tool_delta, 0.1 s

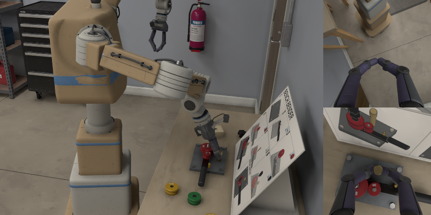R 217 702 1075, 45 90 -2, -3 0 -100, 9, tips 0 -11 142, 0 14 143. L -18 533 1812, -13 97 -21, -86 -1 52, 0, tips 0 8 145, 0 -5 146. Base. Camera 1599, 1 43 90, 100 -1 0

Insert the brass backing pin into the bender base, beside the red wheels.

R505501496500501500491t500526486i500458474 L501497500500500500500t500498499i500503499 B500500500
